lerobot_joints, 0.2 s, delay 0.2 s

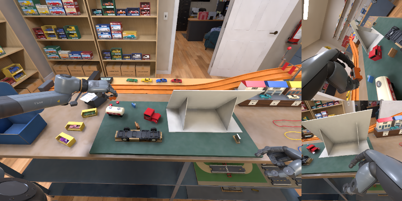R joints -27 65 21 129 95 -55 29, 435 -305 161, -11 68 -73, 99 3 -12, 30, tips 17 14 124, 26 78 125, 6 44 75, -13 40 67. L joints 29 97 -56 90 0 38 53, 590 394 191, 51 -15 -85, -37 85 -37, 17, tips 17 -24 123, 26 -69 125, 6 -45 63, -14 -43 57. Torso joints 713. Base. Camera 131 25 617, 73 23 -65, 29 -96 0
{"right_j1.pos": -27.3, "right_j2.pos": 65.0, "right_j3.pos": 21.4, "right_j4.pos": 129.0, "right_j5.pos": 95.4, "right_j6.pos": -55.1, "right_j7.pos": 28.7, "right_grip.pos": 31, "right_thumb_x.pos": 17.0, "right_thumb_y.pos": 14.4, "right_thumb_z.pos": 123.8, "right_index_x.pos": 26.4, "right_index_y.pos": 78.3, "right_index_z.pos": 125.2, "right_middle_x.pos": 5.6, "right_middle_y.pos": 43.9, "right_middle_z.pos": 75.4, "right_ring_x.pos": -13.1, "right_ring_y.pos": 40.3, "right_ring_z.pos": 66.9, "left_j1.pos": 29.2, "left_j2.pos": 96.6, "left_j3.pos": -56.1, "left_j4.pos": 90.2, "left_j5.pos": -0.2, "left_j6.pos": 38.4, "left_j7.pos": 52.8, "left_grip.pos": 17, "left_thumb_x.pos": 17.5, "left_thumb_y.pos": -24.0, "left_thumb_z.pos": 123.3, "left_index_x.pos": 25.5, "left_index_y.pos": -69.1, "left_index_z.pos": 124.8, "left_middle_x.pos": 5.6, "left_middle_y.pos": -44.9, "left_middle_z.pos": 62.9, "left_ring_x.pos": -13.5, "left_ring_y.pos": -42.5, "left_ring_z.pos": 56.5, "t1.pos": 713.0, "forward.pos": 0.0, "left.pos": 0.0, "turn_left.pos": 0.0}

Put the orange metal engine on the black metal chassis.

{"right_j1.pos": -27.4, "right_j2.pos": 65.0, "right_j3.pos": 21.4, "right_j4.pos": 128.9, "right_j5.pos": 95.4, "right_j6.pos": -55.1, "right_j7.pos": 28.6, "right_grip.pos": 31, "right_thumb_x.pos": 16.9, "right_thumb_y.pos": 14.6, "right_thumb_z.pos": 123.8, "right_index_x.pos": 26.7, "right_index_y.pos": 77.8, "right_index_z.pos": 125.2, "right_middle_x.pos": 5.6, "right_middle_y.pos": 44.1, "right_middle_z.pos": 75.0, "right_ring_x.pos": -13.1, "right_ring_y.pos": 39.9, "right_ring_z.pos": 66.9, "left_j1.pos": 12.0, "left_j2.pos": 89.1, "left_j3.pos": -42.4, "left_j4.pos": 110.8, "left_j5.pos": 10.8, "left_j6.pos": 9.3, "left_j7.pos": 31.5, "left_grip.pos": 2, "left_thumb_x.pos": 19.1, "left_thumb_y.pos": -32.3, "left_thumb_z.pos": 121.6, "left_index_x.pos": 24.6, "left_index_y.pos": -60.7, "left_index_z.pos": 122.9, "left_middle_x.pos": 5.6, "left_middle_y.pos": -44.9, "left_middle_z.pos": 62.8, "left_ring_x.pos": -13.4, "left_ring_y.pos": -42.6, "left_ring_z.pos": 56.4, "t1.pos": 712.9, "forward.pos": 0.0, "left.pos": 0.0, "turn_left.pos": 0.0}
